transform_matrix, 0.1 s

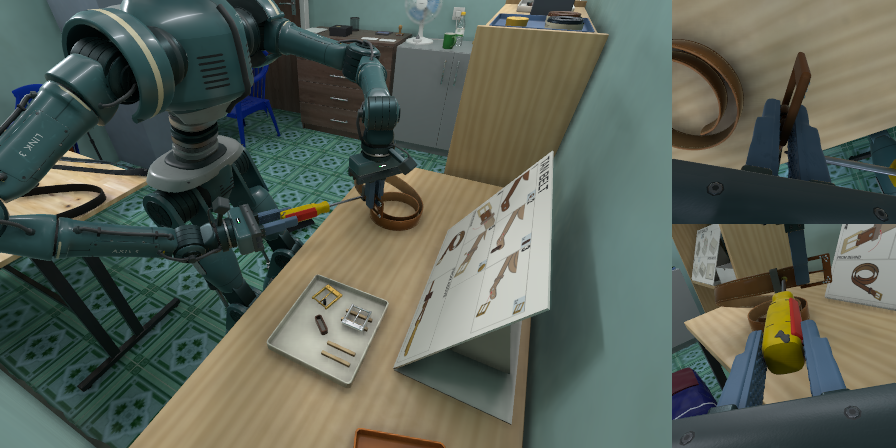R 333 -160 121, 67 74 -1, 74 -67 2, 28. L 486 -34 121, -1 2 -100, -68 -73 -1, 8. Base. Camera 650 -655 568, -30 72 -63, 92 38 -1
right matrix: -0.007 0.738 0.674 0.333 0.019 -0.674 0.738 -0.160 1.000 0.018 -0.009 0.121; gripper: 0.028
left matrix: 0.735 -0.678 -0.008 0.486 -0.678 -0.735 0.021 -0.034 -0.020 -0.010 -1.000 0.121; gripper: 0.008
base: 0.000 0.000 0.000

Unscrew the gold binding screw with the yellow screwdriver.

right matrix: -0.009 0.739 0.674 0.334 0.020 -0.674 0.739 -0.159 1.000 0.020 -0.008 0.121; gripper: 0.001
left matrix: 0.735 -0.678 -0.008 0.486 -0.678 -0.735 0.023 -0.034 -0.021 -0.011 -1.000 0.121; gripper: 0.000
